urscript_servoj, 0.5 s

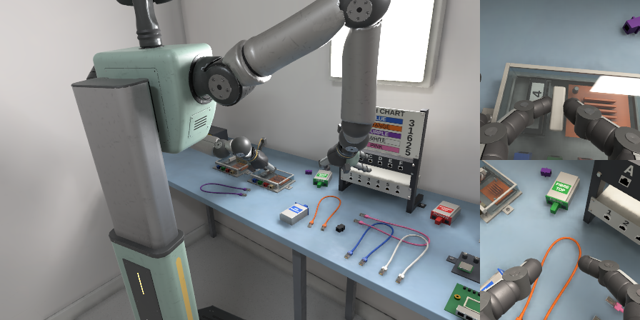R joints 8 121 -77 129 23 9 160, 342 -441 181, 62 35 -70, 50 -87 0, 33, tips 0 -26 145, 23 103 129, 0 25 147, -23 101 131. L joints 42 10 -96 97 22 -79 153, 485 -120 49, 69 -13 -71, -23 -97 -4, 7, tips 0 11 144, 23 -77 145, 0 -13 147, -23 -77 145. Torso joints 842. Base. Camera -632 -690 660, 77 49 -40, 50 -86 -9
servoj([0.1423, 2.1112, -1.3464, 2.2599, 0.4059, 0.1657, 2.8011]) # right
rq_move(188) # right
set_thumb([0.000, -0.026, 0.145]) # right
set_index([0.023, 0.103, 0.129]) # right
set_middle([0.000, 0.025, 0.147]) # right
set_ring([-0.023, 0.101, 0.131]) # right
servoj([0.7263, 0.1732, -1.6734, 1.7012, 0.3883, -1.3849, 2.6629]) # left
rq_move(241) # left
set_thumb([0.000, 0.011, 0.144]) # left
set_index([0.023, -0.077, 0.145]) # left
set_middle([0.000, -0.013, 0.147]) # left
set_ring([-0.023, -0.077, 0.145]) # left
set_torso([0.842])
set_base([0.000, 0.000, 0.0000])

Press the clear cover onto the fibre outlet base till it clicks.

servoj([0.1429, 2.1140, -1.3390, 2.2580, 0.3998, 0.1686, 2.8087]) # right
rq_move(189) # right
set_index([0.023, 0.102, 0.129]) # right
set_ring([-0.023, 0.103, 0.129]) # right
servoj([0.6938, 0.1658, -1.6632, 1.6653, 0.4332, -1.3620, 2.5971]) # left
rq_move(255) # left
set_thumb([0.000, 0.007, 0.142]) # left
set_middle([0.000, -0.002, 0.143]) # left
set_ring([-0.023, -0.078, 0.146]) # left
set_torso([0.840])
set_base([0.000, 0.000, -0.0002])
